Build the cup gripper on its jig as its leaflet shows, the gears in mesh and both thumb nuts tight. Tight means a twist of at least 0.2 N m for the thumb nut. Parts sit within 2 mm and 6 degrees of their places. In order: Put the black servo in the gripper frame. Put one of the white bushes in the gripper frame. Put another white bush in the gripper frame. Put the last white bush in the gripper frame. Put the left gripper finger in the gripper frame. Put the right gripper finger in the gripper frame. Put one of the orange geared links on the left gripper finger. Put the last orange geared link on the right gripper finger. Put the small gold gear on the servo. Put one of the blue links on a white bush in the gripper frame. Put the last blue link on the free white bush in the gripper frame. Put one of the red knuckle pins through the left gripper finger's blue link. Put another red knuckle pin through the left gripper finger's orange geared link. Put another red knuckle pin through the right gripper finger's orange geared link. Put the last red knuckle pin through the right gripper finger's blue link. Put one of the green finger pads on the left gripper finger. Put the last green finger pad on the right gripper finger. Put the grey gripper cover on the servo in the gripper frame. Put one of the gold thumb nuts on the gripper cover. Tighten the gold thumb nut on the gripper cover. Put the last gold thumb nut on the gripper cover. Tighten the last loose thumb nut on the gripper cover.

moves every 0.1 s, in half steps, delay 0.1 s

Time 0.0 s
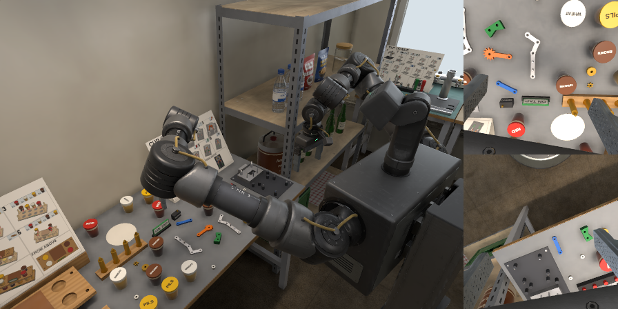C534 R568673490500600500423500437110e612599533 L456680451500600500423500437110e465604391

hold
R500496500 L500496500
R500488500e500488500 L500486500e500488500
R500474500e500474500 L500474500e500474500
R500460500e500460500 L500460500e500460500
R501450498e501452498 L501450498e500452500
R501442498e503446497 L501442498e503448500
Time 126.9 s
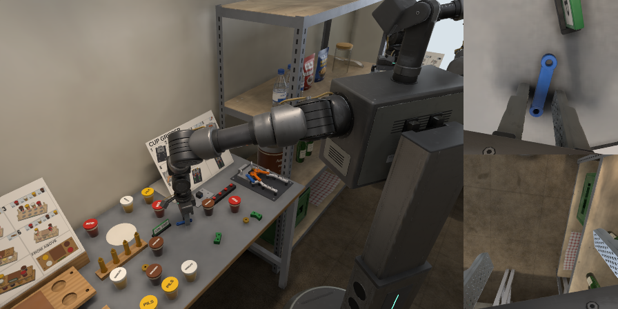C534 R659631567500600500406500533110e718548552 L450747491500600500462500592026e464631453

hold
L501500498500500500474
hold
hold
L500500500
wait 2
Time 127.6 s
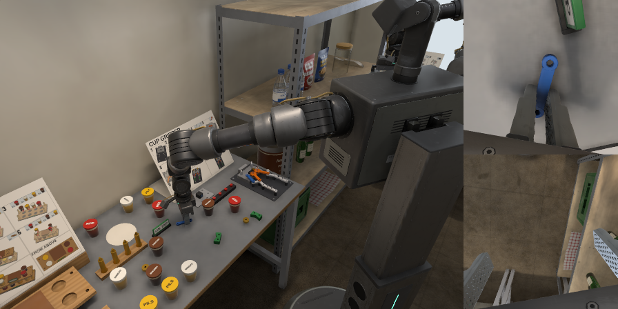C534 R659631567500600500406500533110e718548552 L450747491500600500462500592011e464631453

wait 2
L500476500
L500448500
L500414500
L505400504
L520406531500504500500
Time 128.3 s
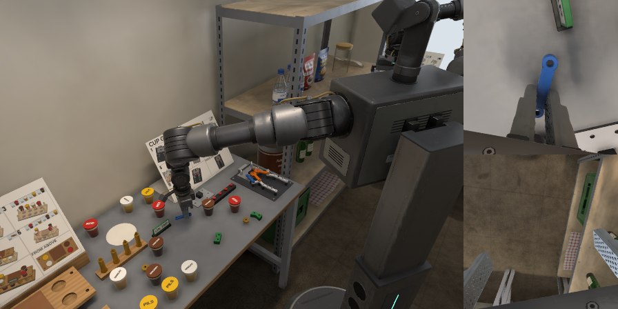C534 R659631567500600500406500533110e718548552 L450733491500600501462499592011e462622447

L541426560500508500500
L564454578497512500500
L579474580497514500500e505496563
L590488576500516500500e510506567
L595492570500516500500e513508567
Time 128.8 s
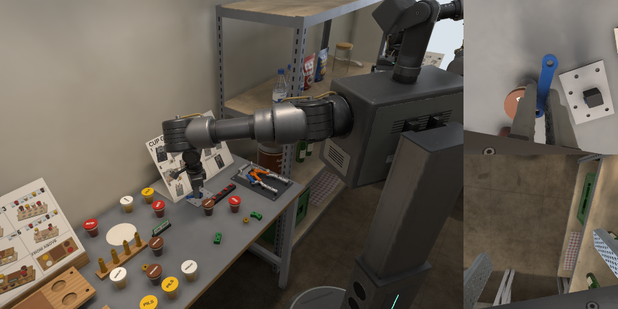C534 R659631567500600500406500533110e718548552 L465722508500600500471500596011e462619457

L600496564500518500500
L600496564500518500500
L599498566498520499500
L598498573500522500500
L591498578500524500500
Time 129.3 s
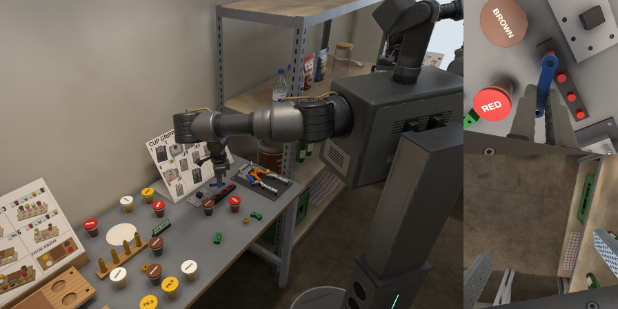C534 R659631566500600500406500533110e718548552 L489721524500600500487500599011e468624476

L586498584500522500500
L579498588500516500500
L577500591500512500500e561504597
L574500594500512500500
L574500594500514500500
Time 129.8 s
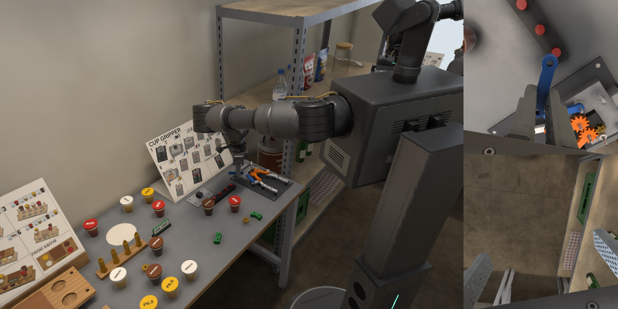C534 R659631567500600500406500533110e718548552 L508721546500600500501500600011e482626499

L577504594503518500500
L579508588503522500500
L583514581502528501500
L586520575500530500500
L582530564500530500500
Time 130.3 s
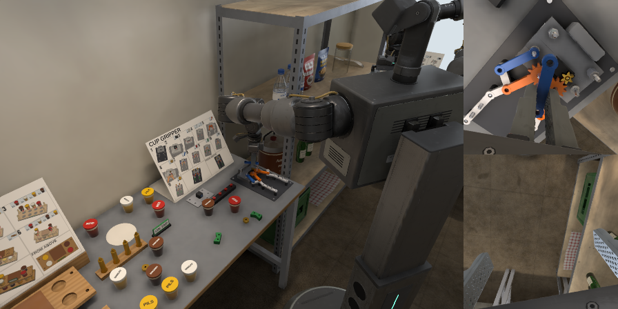C534 R659631567500600500406500533110e718548552 L526723565500600500518500598011e499628515

L571540549500526500500
L546546530502518501500
L521542513
L502528501
L498512499
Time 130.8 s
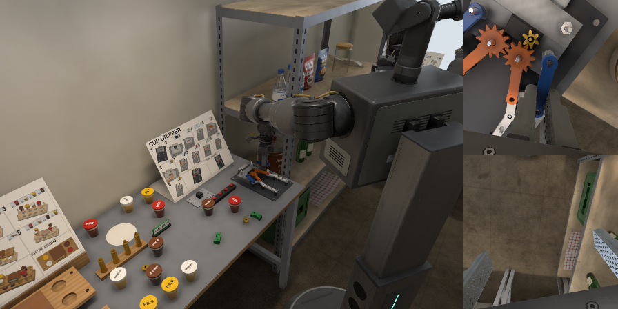C534 R660631567500600500406500533110e718548552 L538733574500600500533500594011e519633525

hold
hold
hold
hold
L503500500
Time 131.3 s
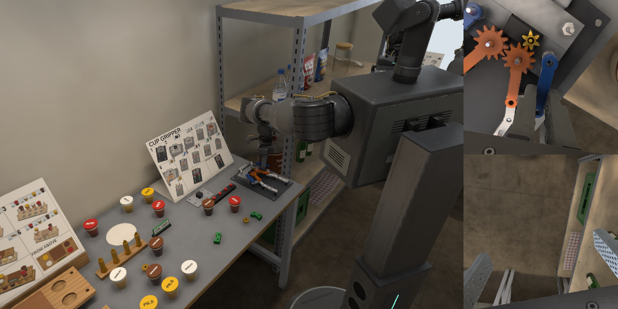C534 R660631567500600500406500533110e718548552 L538733574500600500533500594011e519634525

L504502498
L503506497
L501510498
L500512500
L500512500
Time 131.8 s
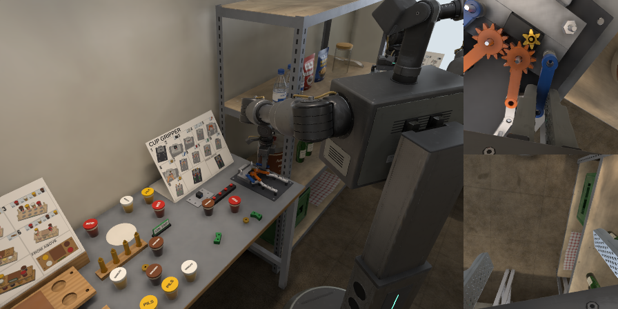C534 R660631567500600500406500533110e718548552 L539735574500600500533500594011e520635525

L500512500
L500512500
L500512500
L500510500
L500510500
